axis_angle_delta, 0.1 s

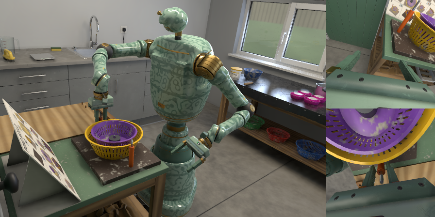R 536 -20 105, 0 -1 -100, 100 -7 0, 30. L 365 389 34, 86 -18 -48, -13 -98 13, 110. Base. Camera 1083 982 677, -64 -66 -40, -74 66 9

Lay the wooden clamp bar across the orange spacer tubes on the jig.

right position: 0.0 -0.1 0.1
left position: 0.0 0.0 0.0
base: 0.0 0.0 0.0
